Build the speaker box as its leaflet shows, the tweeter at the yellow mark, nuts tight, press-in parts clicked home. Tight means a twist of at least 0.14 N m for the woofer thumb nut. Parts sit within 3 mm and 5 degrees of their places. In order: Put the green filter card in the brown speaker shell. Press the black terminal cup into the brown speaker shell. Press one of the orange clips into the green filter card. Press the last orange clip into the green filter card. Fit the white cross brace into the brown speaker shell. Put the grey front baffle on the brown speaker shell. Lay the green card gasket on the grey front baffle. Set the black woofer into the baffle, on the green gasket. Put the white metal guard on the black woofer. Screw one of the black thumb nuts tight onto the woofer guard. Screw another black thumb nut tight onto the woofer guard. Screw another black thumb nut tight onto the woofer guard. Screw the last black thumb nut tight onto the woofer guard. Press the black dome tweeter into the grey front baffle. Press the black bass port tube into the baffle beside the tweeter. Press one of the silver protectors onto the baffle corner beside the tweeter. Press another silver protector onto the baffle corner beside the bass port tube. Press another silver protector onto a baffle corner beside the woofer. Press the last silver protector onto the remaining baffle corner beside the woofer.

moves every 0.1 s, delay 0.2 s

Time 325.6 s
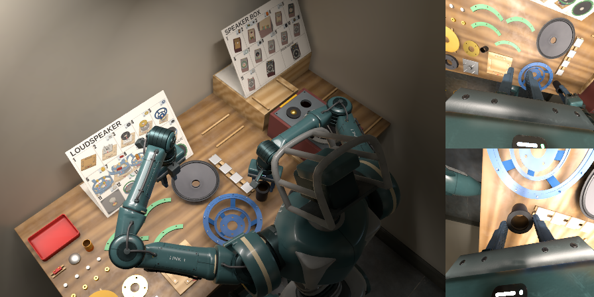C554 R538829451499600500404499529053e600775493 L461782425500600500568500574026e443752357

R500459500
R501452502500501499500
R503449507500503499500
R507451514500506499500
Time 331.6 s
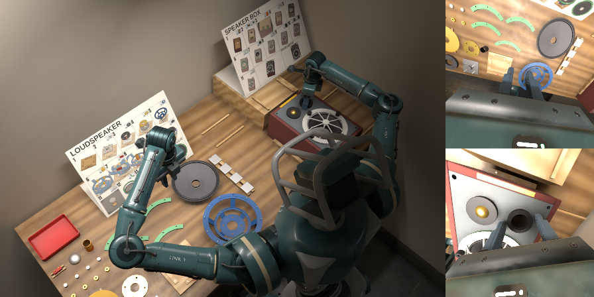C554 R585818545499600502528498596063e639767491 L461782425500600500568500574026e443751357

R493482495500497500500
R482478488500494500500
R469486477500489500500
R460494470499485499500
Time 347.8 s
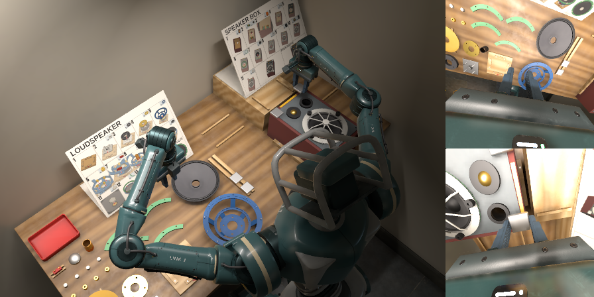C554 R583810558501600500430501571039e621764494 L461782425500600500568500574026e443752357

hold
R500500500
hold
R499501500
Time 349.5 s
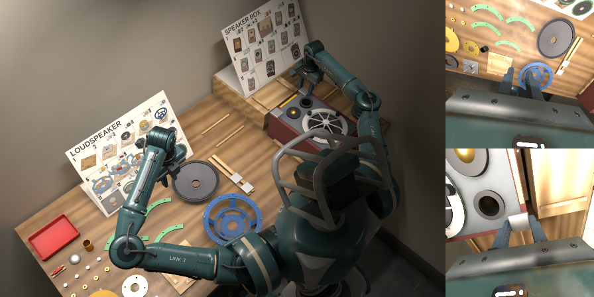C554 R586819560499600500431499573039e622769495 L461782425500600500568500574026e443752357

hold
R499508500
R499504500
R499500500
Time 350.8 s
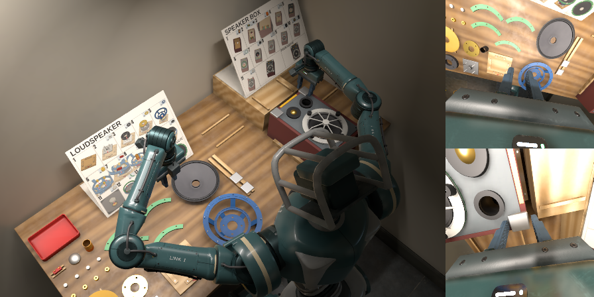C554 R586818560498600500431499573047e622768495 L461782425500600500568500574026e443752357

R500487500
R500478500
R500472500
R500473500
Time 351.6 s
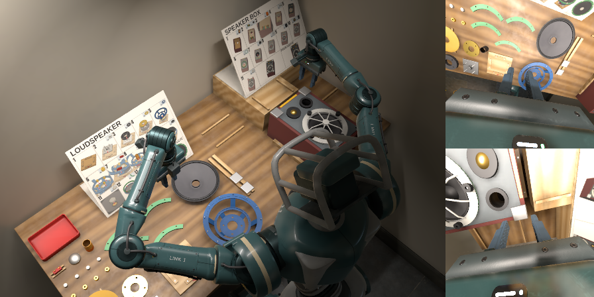C554 R586805560498600499431499573047e619762494 L461782425500600500568500574026e443752357

hold
hold
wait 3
B498502497
B492508487
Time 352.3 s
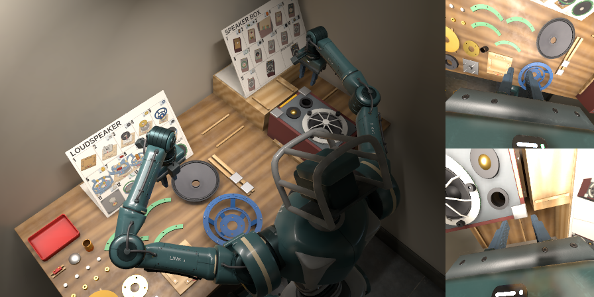C554 R586803560498600499431499573047e619761494 L461782425500600500568500574026e443752357

B485516475
B478524464
R500499499 B474529457
B472531454
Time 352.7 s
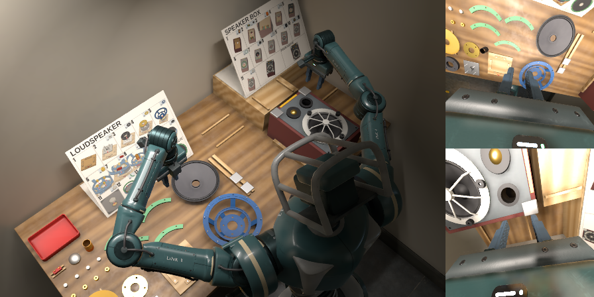C554 R596804551498600499436499577047e624761483 L463782425500600500572500569026e440752358

B474529457
R500500500 B479524464
B486517475
R500501501500500499500 B493508489
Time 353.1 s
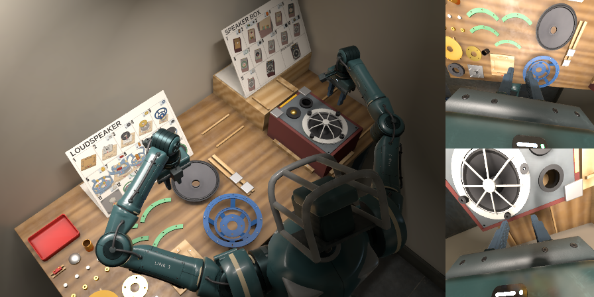C554 R613803530498600500447499585047e633761459 L465782422500600500581500559026e434752359

hold
hold
hold
hold
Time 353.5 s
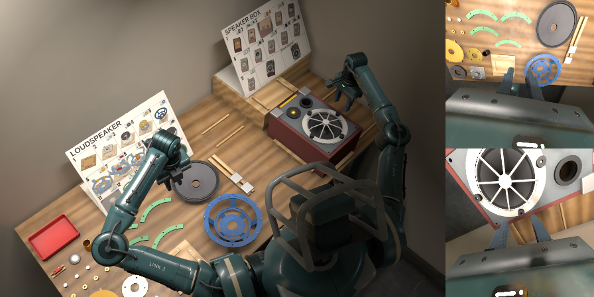C554 R616803527499600500448499586047e634761455 L465782422500600500582500558026e433752359

hold
R487500493500505500505
R472500486500511500500
R461500480500515500500
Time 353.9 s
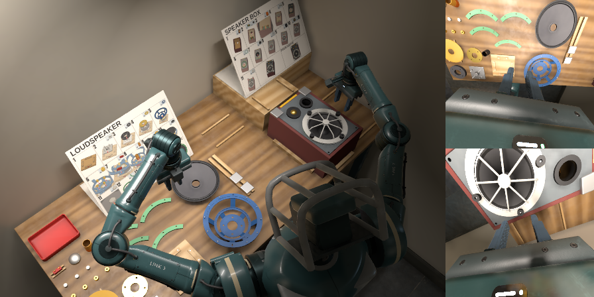C554 R615804527499600500449500586047e634761456 L465782422500600500582500558026e433752359

R455500476500517500500
R452500474500519500500
R451500475500519500500
R450500475499519500500
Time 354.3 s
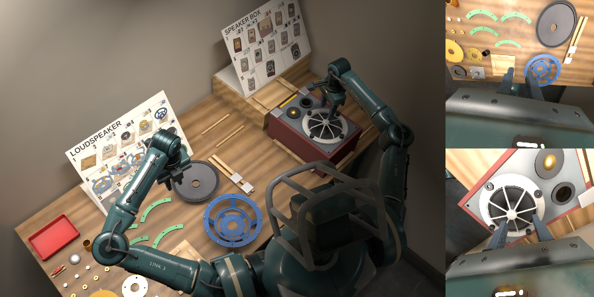C554 R595803517499600501474499596052e636762455 L465782422500600500582500558026e433752359

R451499475499519500500
R451499474500519500500
R451500474500519500500
R451500475500519500500
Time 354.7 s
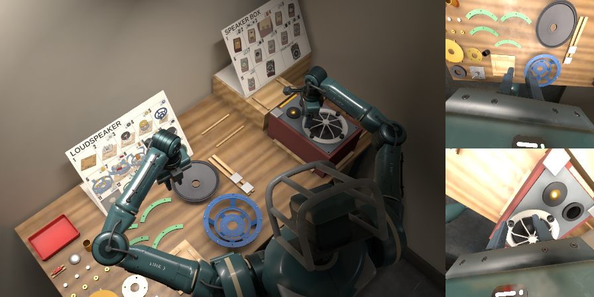C554 R574803505500600500502500600052e629762457 L465782422500600500582500558026e433752359

R450500475500519500500
R451500475500519500500
R451500474500519500500e466495501
R451500475500519500500e464495499
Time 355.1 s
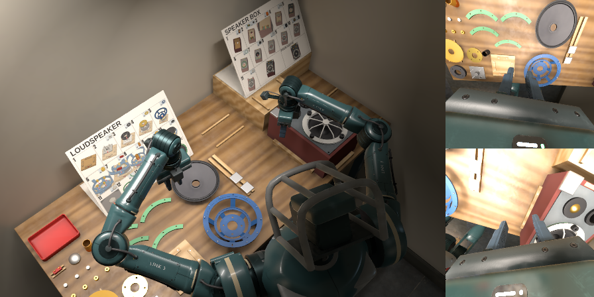C554 R552803494500600500529500596052e616761458 L465782422500600500582500558026e433752359

R451500475500519501500e464495497
R452504475500519501500e462499496
R453510476500518500500
R458523478500516500500
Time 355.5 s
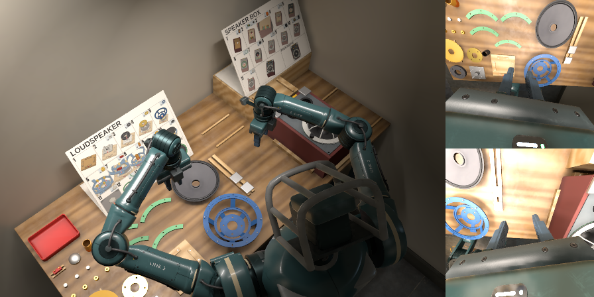C554 R531804483500600500555500583052e600759457 L465782422500600500582500558026e433752359

R465534482500514500500
R477544488500509500500
R486551493500505501500
R494554497
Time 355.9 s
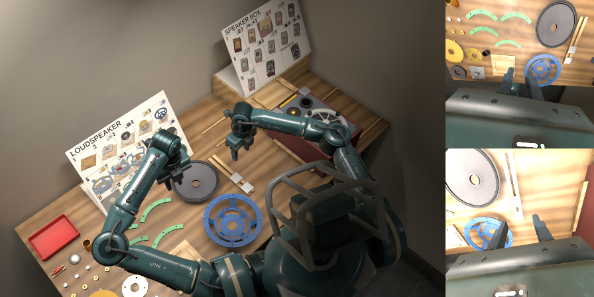C554 R517815476500600500570500571052e589763455 L465782422500600500582500558026e433752359

R498552499
R500543499
R500532499
R500516500
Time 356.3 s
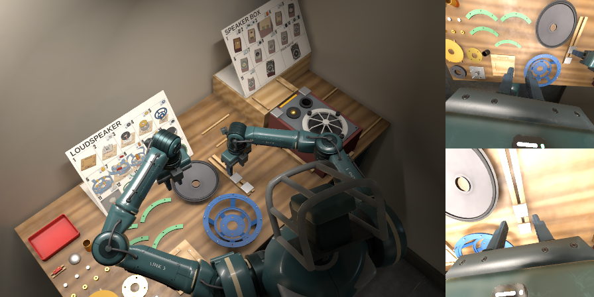C554 R515839475500600499572501570052e586777454 L465782422500600500582500558026e433752359

hold
R501500500
hold
R500501500
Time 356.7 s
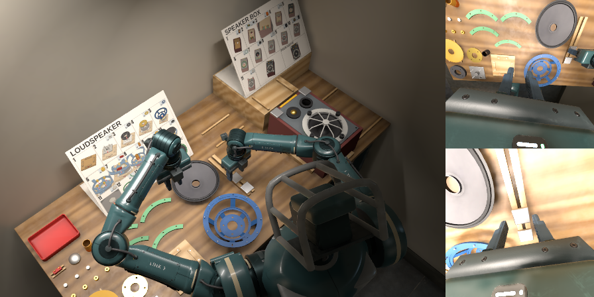C554 R515844474500600500572501570052e586779454 L465782422500600500582500558026e433752359

R501508501500501500500
R502516502501502500500
R502518502
R501515501
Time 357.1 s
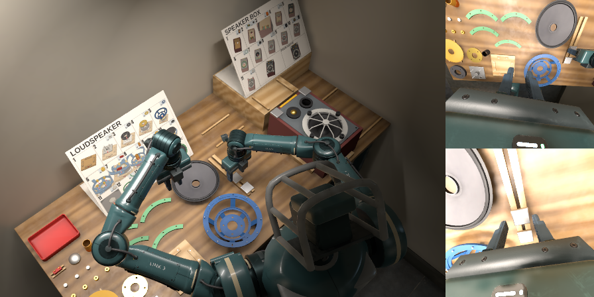C554 R515847475500600500573500569052e586781454 L465782422500600500582500558026e433752359

R500509499
hold
hold
R500499500500500500460
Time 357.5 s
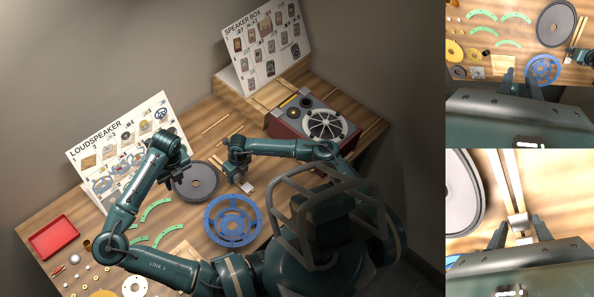C554 R515851475500600501573500568052e586783453 L465782422500600500582500558026e433752359

R500499501500500500460
R500500501500500501460
R500500500500500501460
R500499500500500500500
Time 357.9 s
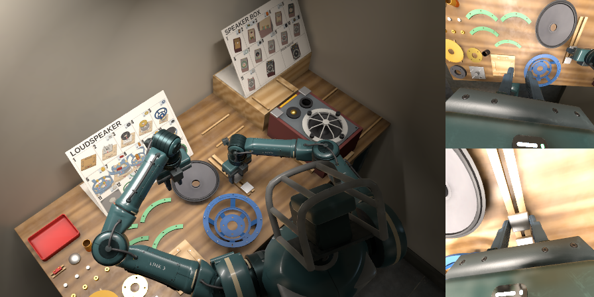C554 R515851475499600501573500568039e586783453 L465782422500600500582500558026e433752359

R500491500
R500482500
R500479500
R500482500
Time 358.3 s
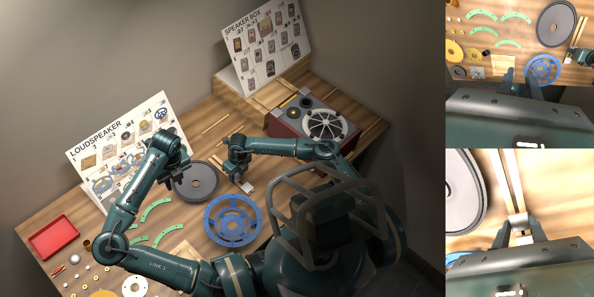C554 R515849475499600501573500568039e586782454 L465782422500600500582500558026e433752359

R500489500
R500496500
hold
R500500500
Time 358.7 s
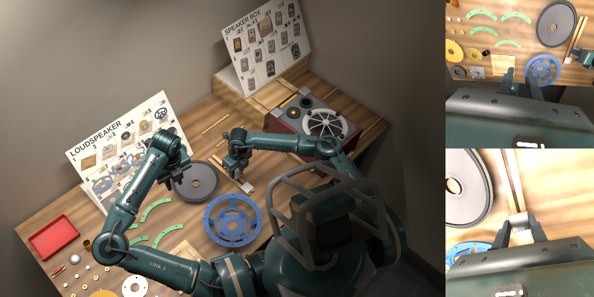C554 R515842475499600501573500568039e587778454 L465782422500600500582500558026e433752359

R500498500
R502487500
R505474501
R514465502
R525464503
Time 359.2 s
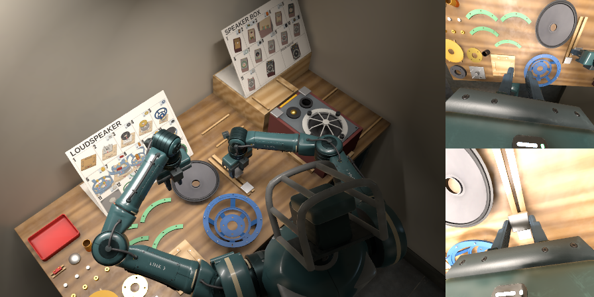C554 R516838475499600501573500568039e589775455 L465782422500600500582500558026e433752359

R537470504
R545479505
R549486505499500499500
R550489505
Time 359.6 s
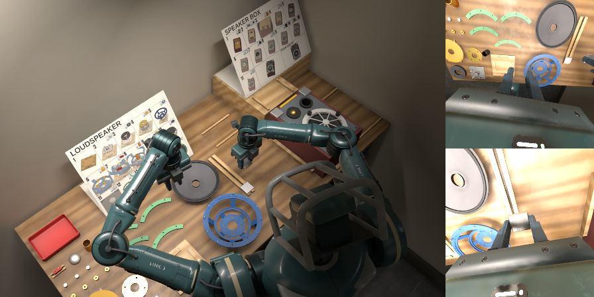C554 R526826476498600501573500568039e599770458 L465782422500600500582500558026e433752359

R550490505
R551490505500499499500
R550490505
R550490505499500499500
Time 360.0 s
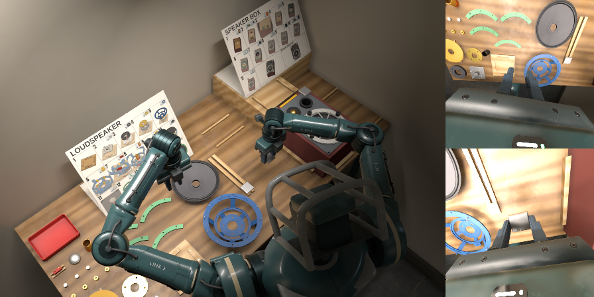C554 R547820479499600501573500568039e619767459 L465782422500600500582500558026e433752359

R550490505
R550489505
R549489505e538495483
R549490505500499499500e535496482
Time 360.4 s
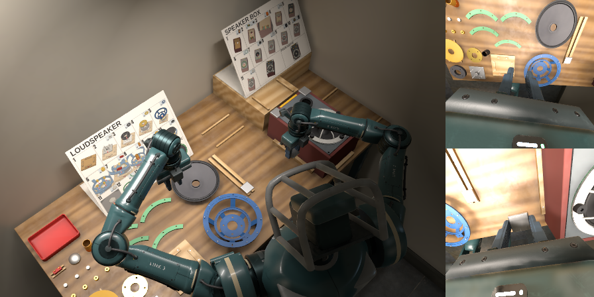C554 R571815481500600500573500569039e643766453 L465782422500600500582500558026e433752359

R549490505e534498480
R546492504499500499500e529500481
R534500503e521501485
R521508502e512503491
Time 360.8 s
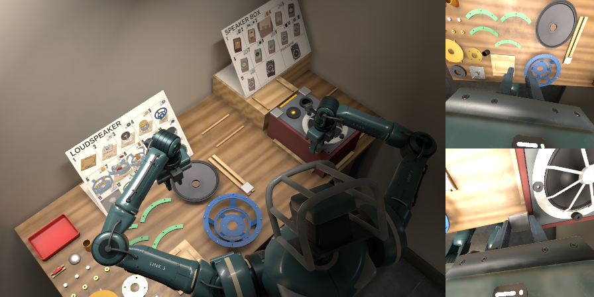C554 R593811483500600500572500569039e658765445 L465782422500600500582500558026e433752359

R509508501
hold
hold
R500500500
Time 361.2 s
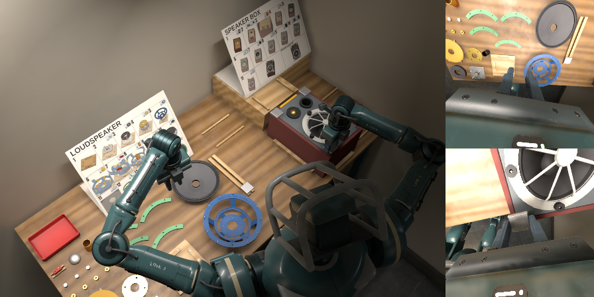C554 R601813484501600499572500569039e661766442 L465782422500600500582500558026e433752359

hold
hold
R500500501
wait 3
R499506499500501501500
